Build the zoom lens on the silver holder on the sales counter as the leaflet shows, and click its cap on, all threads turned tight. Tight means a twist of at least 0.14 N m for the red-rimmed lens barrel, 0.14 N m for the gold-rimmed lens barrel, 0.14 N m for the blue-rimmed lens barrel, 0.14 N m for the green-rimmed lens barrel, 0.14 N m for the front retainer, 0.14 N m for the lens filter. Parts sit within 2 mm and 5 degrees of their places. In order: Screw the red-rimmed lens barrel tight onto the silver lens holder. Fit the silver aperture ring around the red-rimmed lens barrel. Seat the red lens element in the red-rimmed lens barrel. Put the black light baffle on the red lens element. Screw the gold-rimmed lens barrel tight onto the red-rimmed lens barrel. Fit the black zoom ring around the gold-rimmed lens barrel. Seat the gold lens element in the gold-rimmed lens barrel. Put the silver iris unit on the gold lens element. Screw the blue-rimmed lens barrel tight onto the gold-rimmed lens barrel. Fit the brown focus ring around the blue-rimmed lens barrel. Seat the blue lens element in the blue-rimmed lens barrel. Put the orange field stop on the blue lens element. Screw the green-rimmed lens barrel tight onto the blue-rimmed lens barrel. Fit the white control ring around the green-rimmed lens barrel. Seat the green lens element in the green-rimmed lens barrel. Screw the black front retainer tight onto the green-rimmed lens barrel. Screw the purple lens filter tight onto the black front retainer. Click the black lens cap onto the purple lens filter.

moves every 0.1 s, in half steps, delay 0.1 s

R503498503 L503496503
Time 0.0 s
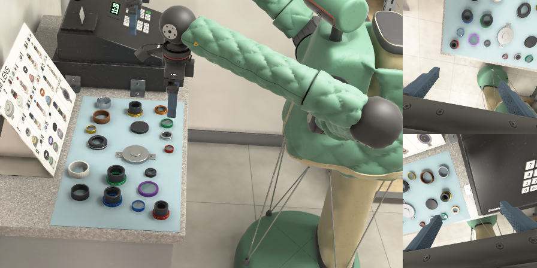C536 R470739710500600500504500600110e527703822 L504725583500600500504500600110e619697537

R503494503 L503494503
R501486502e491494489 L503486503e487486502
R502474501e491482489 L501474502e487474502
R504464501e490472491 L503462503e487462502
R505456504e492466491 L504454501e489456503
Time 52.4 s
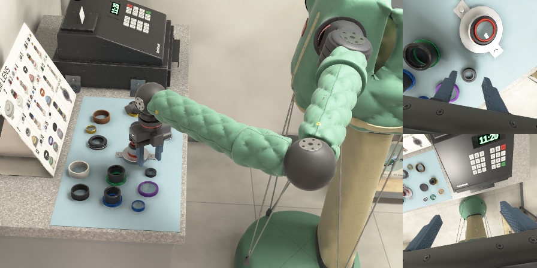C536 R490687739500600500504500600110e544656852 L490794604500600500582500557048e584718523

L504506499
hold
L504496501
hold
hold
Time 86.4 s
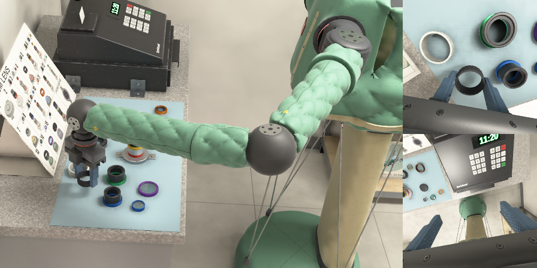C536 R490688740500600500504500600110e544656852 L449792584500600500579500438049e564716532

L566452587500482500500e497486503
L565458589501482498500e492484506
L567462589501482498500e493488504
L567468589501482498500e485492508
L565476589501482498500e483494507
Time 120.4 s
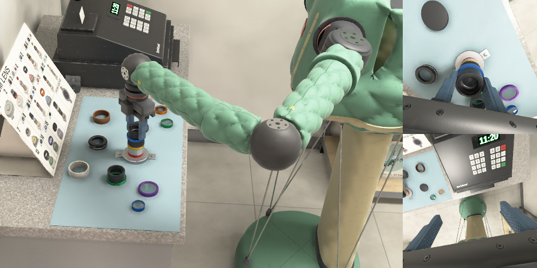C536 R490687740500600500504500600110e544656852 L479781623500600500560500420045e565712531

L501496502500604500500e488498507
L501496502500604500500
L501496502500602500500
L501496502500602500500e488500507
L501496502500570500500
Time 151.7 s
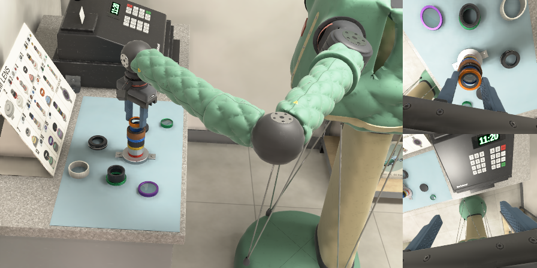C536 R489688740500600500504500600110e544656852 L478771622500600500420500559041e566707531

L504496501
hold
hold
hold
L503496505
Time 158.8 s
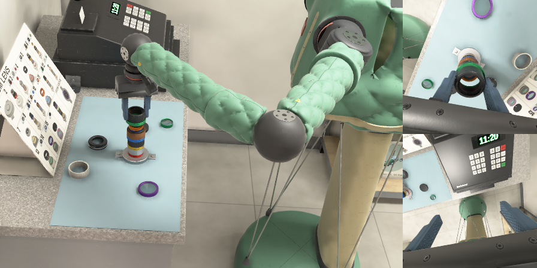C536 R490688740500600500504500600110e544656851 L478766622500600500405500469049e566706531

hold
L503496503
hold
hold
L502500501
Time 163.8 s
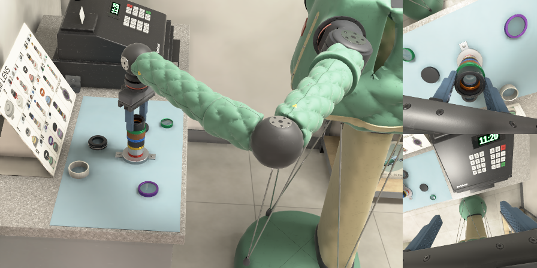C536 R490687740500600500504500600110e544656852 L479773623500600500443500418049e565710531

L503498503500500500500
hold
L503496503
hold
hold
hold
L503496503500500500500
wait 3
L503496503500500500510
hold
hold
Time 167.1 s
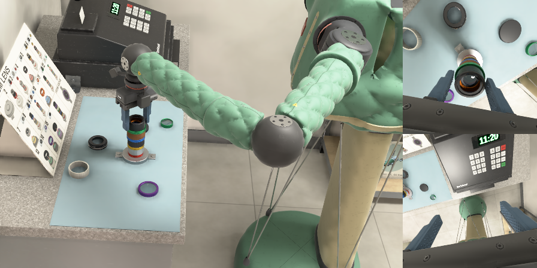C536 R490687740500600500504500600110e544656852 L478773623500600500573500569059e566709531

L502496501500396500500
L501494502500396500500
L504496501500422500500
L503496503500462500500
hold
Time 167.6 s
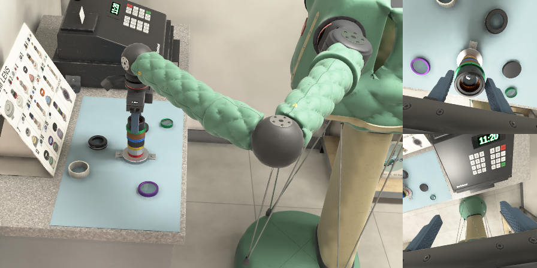C536 R490687740500600500504500600110e544656852 L479773622500600500500500600059e566710531

hold
L502498501500502500486
hold
hold
L503496503
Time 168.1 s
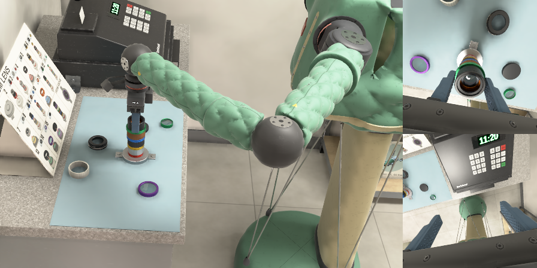C536 R490687740500600500504500600110e544656852 L479773622500600500499500600049e566710531

Le490492505
L503496503500526500500
L503496503500566500500
L501496502500594500500
L501496502500604500500e485500508
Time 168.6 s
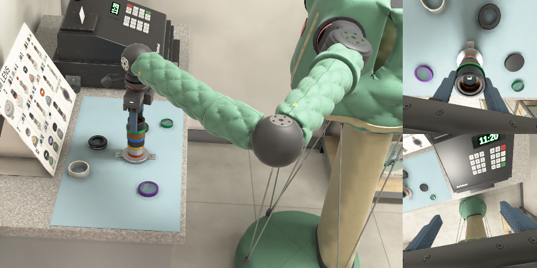C536 R490687740500600500504500600110e544656852 L479773623500600500530500595049e566709531

L503496503500604500500
L503496503499602502500
L501496502500602500500e491502503
L501496502500604500500
L501496502500602500500
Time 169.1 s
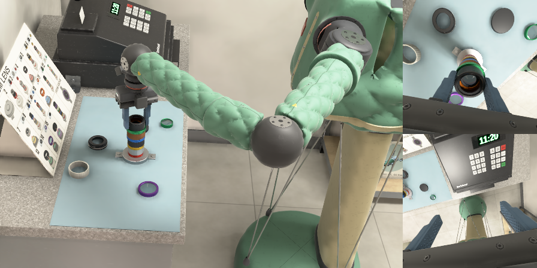C536 R490687740500600500504500600110e544656852 L478774622500600500595500532049e566710531

L501496502499604502500e490498505
L501496502500606500500
L501496502500602500500
L503496503500604500500
L503496503499602502500e490498505
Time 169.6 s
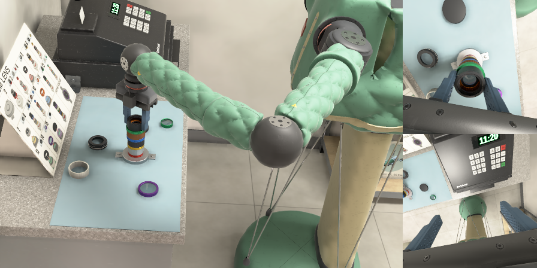C536 R490687740500600500504500600110e544656852 L478774622500600500581500442049e565710531

L501496502500602500500
L501496502500602500500
L503496503500602500500e488504507
L503496503500602500500
L501496502500604500500
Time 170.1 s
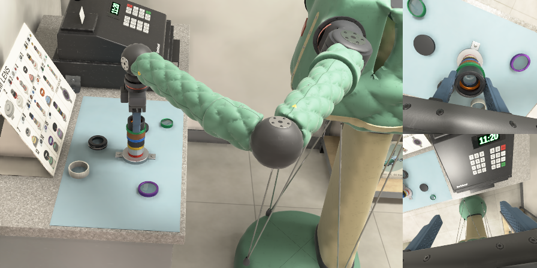C536 R490687740500600500504500600110e544656852 L478774623500600500501500400049e565710531

L501496502500602500500e488500507
L503496503500578500500
L503496503500534500500
L501496502500508500500
hold
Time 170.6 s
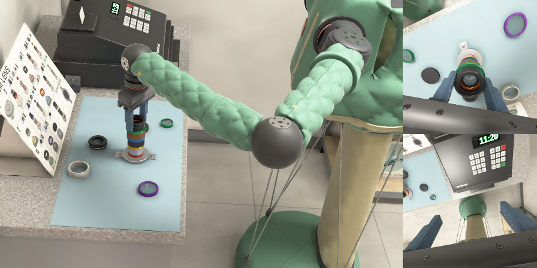C536 R490687740500600500504500600110e544656852 L478774623500600500442500418049e565711531

L503496503500500500510
L503496503500500500509
hold
hold
hold
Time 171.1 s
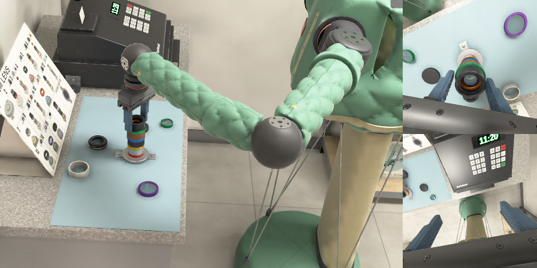C536 R490687740500600500504500600110e544656852 L478774623500600500442500419058e565711531

L502496501500470500500
L502496501500426500500
L501496502500398500500e491500503
L503496503499386502500
L503496503499384502500e490494505
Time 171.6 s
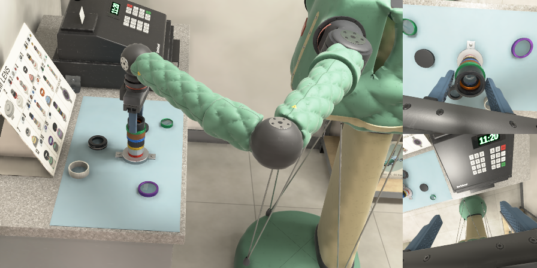C536 R490687739500600500504500600110e544656852 L478773623500600500493500400058e565711531

L503498503500386500500
L501496502500386500500
L502498501500386500500e488500507
L502496501500386500500
L501496502500386500500e488496507
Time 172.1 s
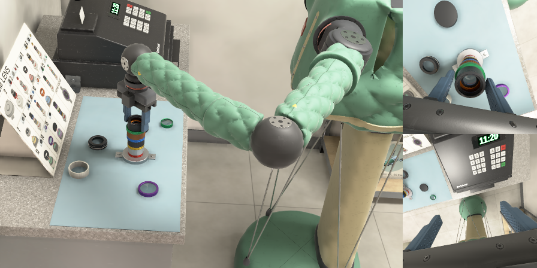C536 R490687740500600500504500600110e544656852 L478774623500600500583500444058e565710531

L503496503500388500500
L503496503500388500500
L504496501500386500500e490496505
L502498501500386500500
L501496502500386500500
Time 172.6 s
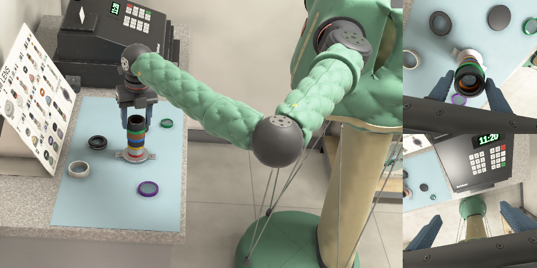C536 R490687740500600500504500600110e544656852 L478774623500600500591500542058e566710531

L503496503500386500500e488496507
L501496502500388500500
L501496502500388500500
L504498501500414500500
L504496501500456500500
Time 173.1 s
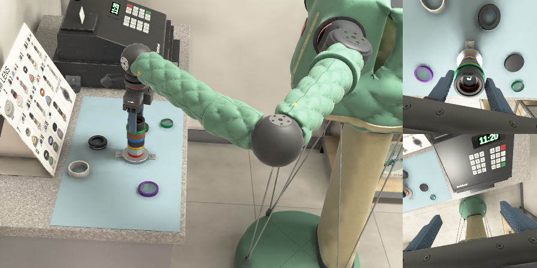C536 R490688740500600500504500600110e544656852 L478774623500600500512500599058e565709531

hold
hold
L501496502500502500487
hold
hold
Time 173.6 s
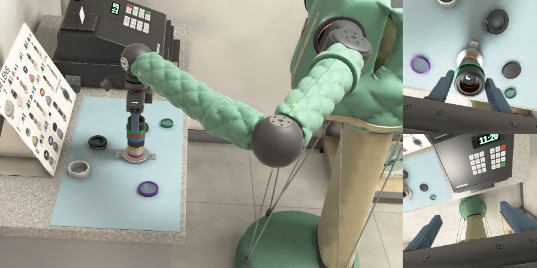C536 R490687740500600500504500600110e544656852 L478773623500600500502500600050e566710531

hold
hold
L503498503499528502496e490496505
L503498503499570502500
L503498503500596500500
L503498503500606500500e488502507
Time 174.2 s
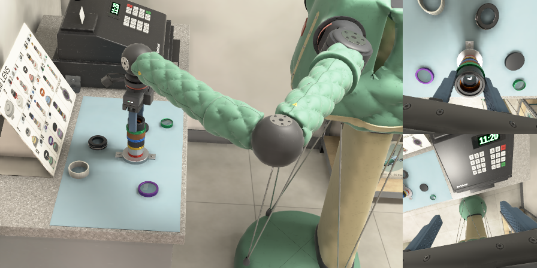C536 R490687740500600500504500600110e544656852 L478773623500600500533500594049e566709531

L503498503500608500500
L503498503500608500500
L503498503500608500500e488500507
L501498502500606500500
L501498502500608500500
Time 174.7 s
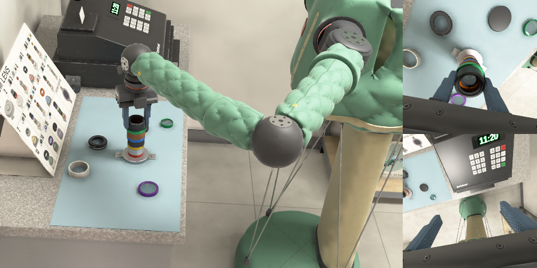C536 R490687740500600500504500600110e544656852 L478773623500600500597500525049e566710531

L501498502499608502500e488502507
L501498502499608502500
L501498502499606502500
L501498502500608500500e491504503
L501498502500606500500
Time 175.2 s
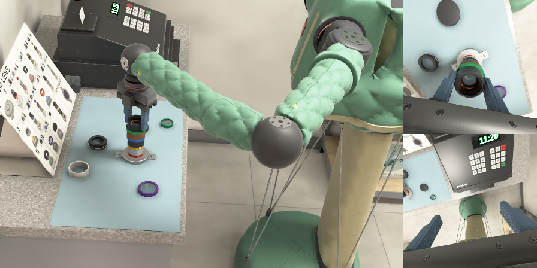C536 R490687740500600500504500600110e544656852 L479774623500600500575500434049e565710531

L501498502499610502500e490500505
L501498502501608502500
L501498502502594501500
L501498502500576500500
L503496503500546500500e490494505
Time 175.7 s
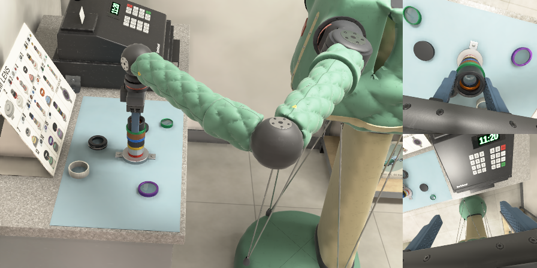C536 R490687740500600500504500600110e544656852 L478774623500600500493500400049e565711531

hold
hold
L503496503499504502500
hold
L501496502500502500522
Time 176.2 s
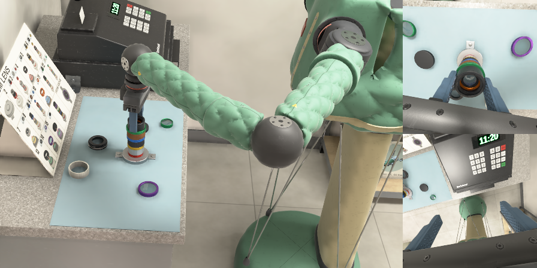C536 R490687740500600500504500600110e544656852 L479774623500600500479500402049e566710531

hold
hold
hold
hold
L504494501
L504488501
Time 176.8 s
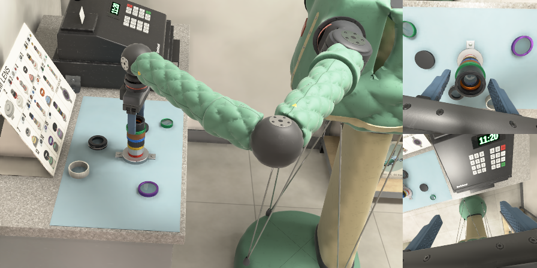C536 R490687740500600500504500600110e544656852 L478774623500600500479500402071e565710531

L501468502500496500500
L498444501500490500500
L480436490500468500500
L452444473500440500500
L432474461500426500500e470488516
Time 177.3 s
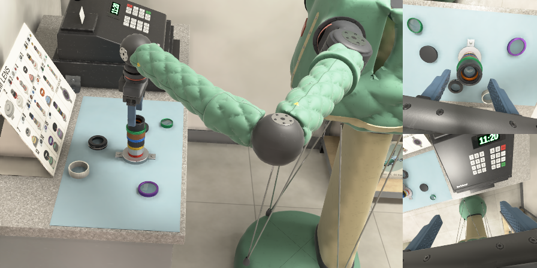C536 R490687740500600500504500600110e544656852 L477764622500600500489500401071e565708531

L424510454500426500500e465496519
L420536453498428499500e458506523
L425552457498432499500e455514524
L432558461499436502500e460516521
L436566462499440502500e457518525
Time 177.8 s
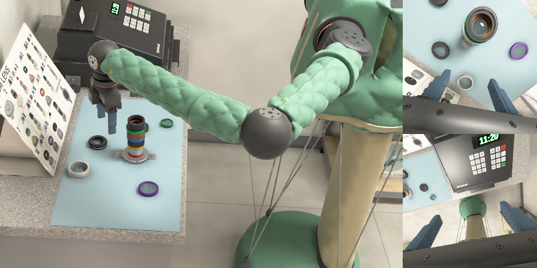C536 R489688739500600500504500600110e544656851 L457768610501600500552500414071e559708535

L443572466499444502500
L449578470498444501500
L461574478498452501500
L475566486499464502500
L490546493499476502500
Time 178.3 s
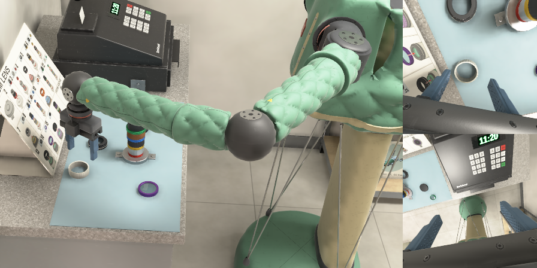C536 R490687740500600500504500600110e544656852 L441788602501600500587499451071e551713539

L498524499499488502500
Le481498513
L503498503
L501496502500500500500
hold
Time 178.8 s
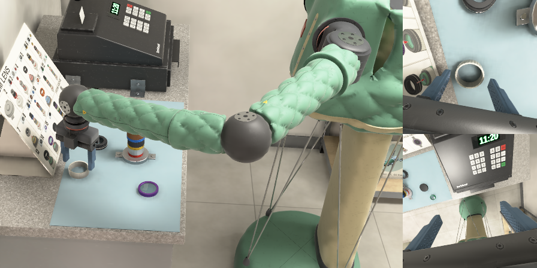C536 R490687740500600500504500600110e545657852 L440795601500600500592500462071e550715540

hold
hold
L504496501
hold
L504494501
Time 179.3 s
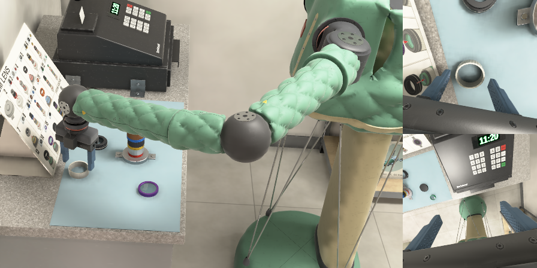C536 R490688739500600500504500600110e544657851 L440795600500600500592500462071e549715540

hold
hold
L502500501
L501512502
L501524502
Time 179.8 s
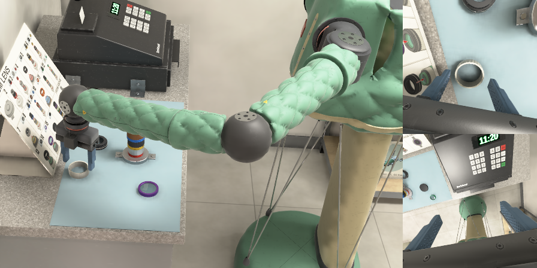C536 R490687740500600500504500600110e545657851 L440795600500600500592500462071e550715540

L501526502
L501520502
L503510503
hold
hold
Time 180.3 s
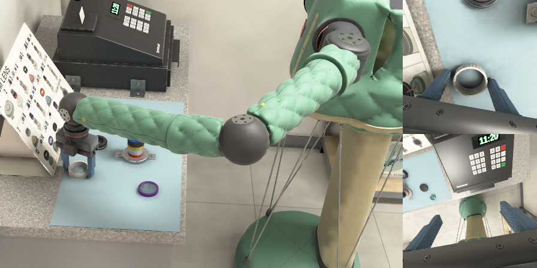C536 R490688740500600500504500600110e545657851 L439801600500600500592500462071e549717541

hold
L502496501500500500483
hold
hold
hold
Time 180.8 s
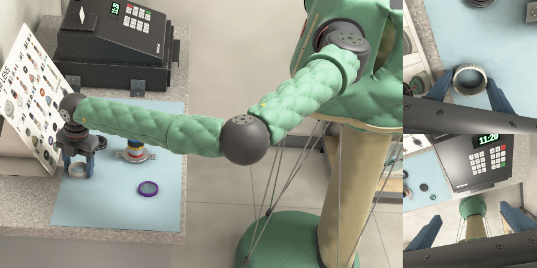C536 R490687740500600500504500600110e545657851 L440801600500600500592500462057e549717541

hold
L503488503
L503478503499498502497
L508454507499492502500
L518430510500486500500e497476503
L532408518500478500500
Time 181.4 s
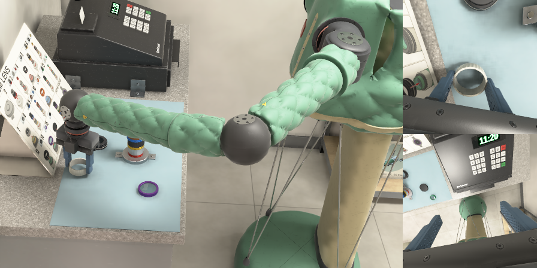C536 R490688740500600500504500600110e545657851 L440797601499600500593501464057e550716540

L548400529500472500500
L562406537500470500500
L569414542501468498500
L578422546501464498500e519476491
L584430548501460498500e522476490
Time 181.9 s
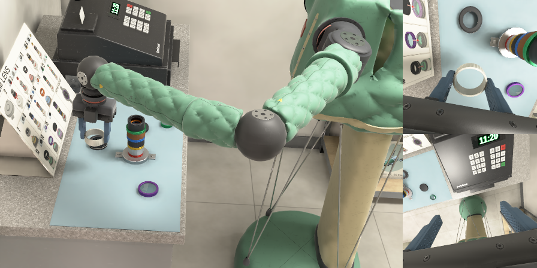C536 R490687740500600500504500600110e545657852 L453774608499600500599501487057e558709536

L590442554501458498500e519484491
L592458555501456498500e514492494
L578486546499458498500
L560508535501464498500
L533518521501478498500
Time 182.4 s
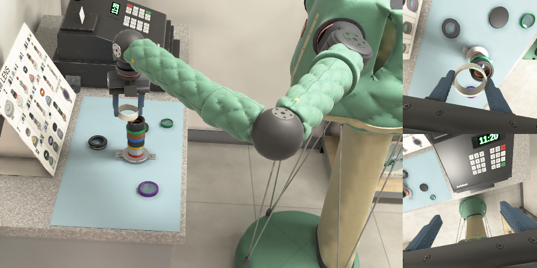C536 R490687740500600500504500600110e544657851 L474762620499600500597501525057e565705532

L514512508500490500500
L503504505
hold
hold
hold
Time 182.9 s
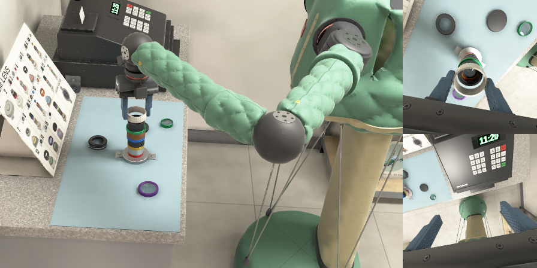C536 R489688739500600500504500600110e544657851 L478765622500600500594500535057e566707531

hold
hold
L502500501
L502504501
L504508501
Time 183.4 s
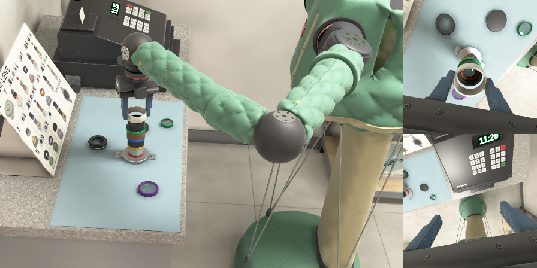C536 R490687740500600500504500600110e544657851 L479766622500600500594500535057e566707531

L504508501
L504508501
L501508502
L501508502
L501508502
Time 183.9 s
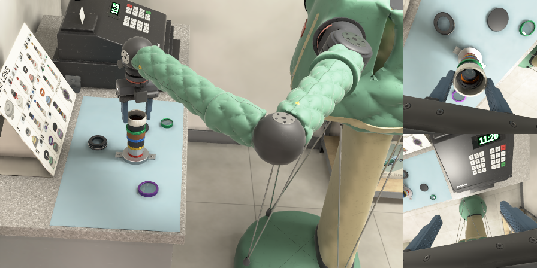C536 R490687740500600500504500600110e544657851 L479769622500600500594500535057e566708531

L504508501
L504508501
L503508503
L501508502
L501508502
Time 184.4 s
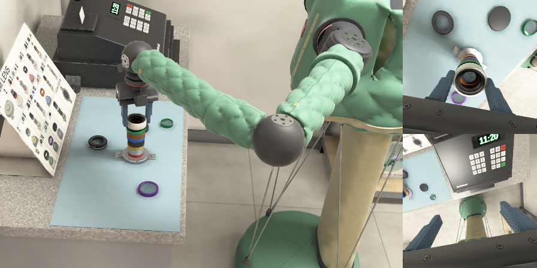C536 R490687740500600500504500600110e544657851 L479772622500600500594500535057e566709531

L503508503
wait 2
L502498501
hold
L502498501500500500510
hold
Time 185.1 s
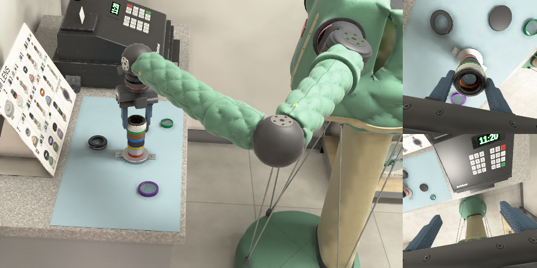C536 R490687740500600500504500600110e544657851 L479773622500600500594500535056e566709531

hold
hold
L503494503
L503488503
L503478503500498500500e487490509
L503456505500496500500e489482507
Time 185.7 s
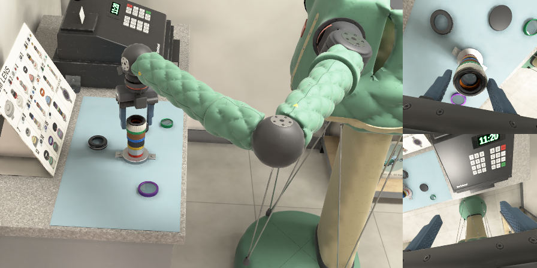C536 R490687740500600500504500600110e544657851 L479773622500600500594500535066e566709531

L507434512500492500500e489478507
L517430534500480500500e476476516
L531448557500468500500e469476520
L540488577500462500500
L542526584500462500500
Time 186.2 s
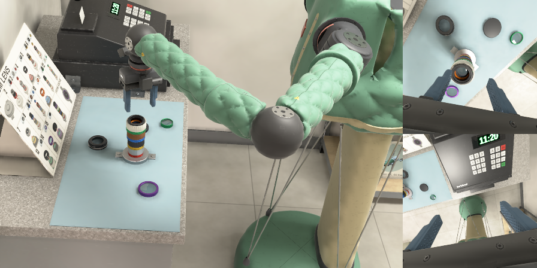C536 R490687740500600500504500600110e544657851 L482760629500600500588500548066e564703533

L543554586500464500500
L542566582500466500500e445508531
L541574577500468500500e441510537
L540578577501468498500e435518541
L539582572501468498500e438524538
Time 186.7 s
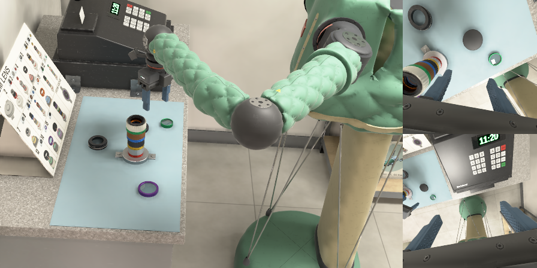C536 R489688740500600500504500600110e544657851 L492773649500600499568501573066e553704539

L533582564502470501500
L527576550501474502500
L519560533500480500500
L511538518500486500500
L506516508
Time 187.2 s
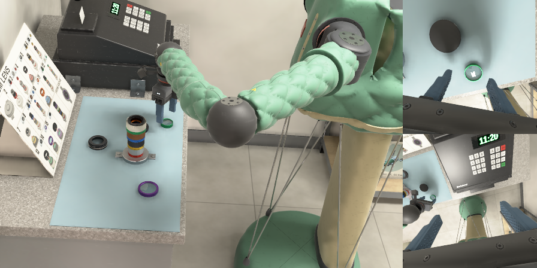C536 R490687740500600500504500600110e544657851 L500794664500600500547500588066e540711548

L503504503
hold
hold
hold
L501504502
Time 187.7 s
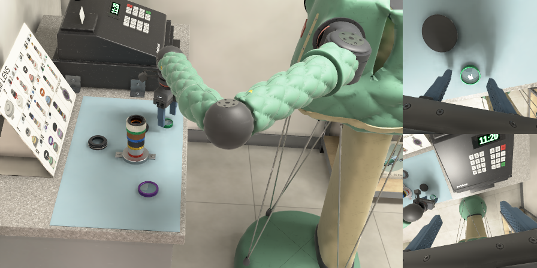C536 R490687740500600500504500600110e544657851 L500797665500600500545500589066e539713549

L501514502
L503516503
L503512503e489504509
hold
L502500501
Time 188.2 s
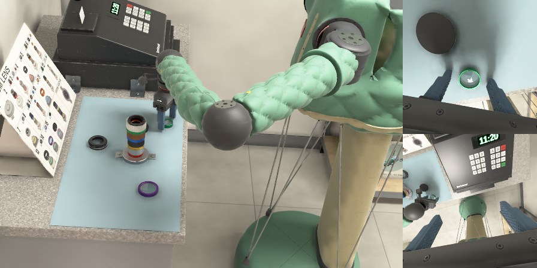C536 R490687740500600500504500600110e544657851 L500801665500600500545500589066e539714549

hold
hold
L501496502500498500470
hold
L501498502500500500500
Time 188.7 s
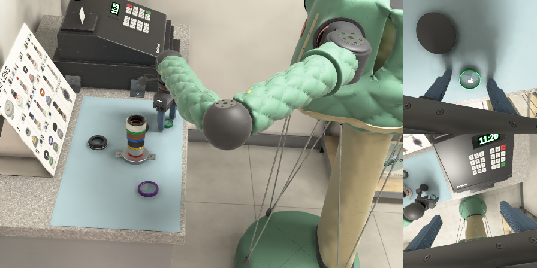C536 R490687740500600500504500600110e544656851 L500801665500600500544500590066e539714549

hold
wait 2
L504496501500500500496
L504490501
L500480500500498500500
L495456490500490500500
